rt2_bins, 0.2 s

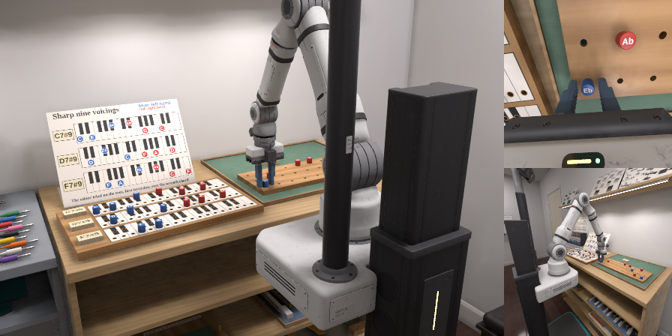R 491 -19 39, -1 0 -100, -1 -100 0, 31. Base. Camera -757 701 586, 83 -45 -33, -48 -88 -2

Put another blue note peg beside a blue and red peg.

0 128 128 128 129 127 128 254 128 128 128
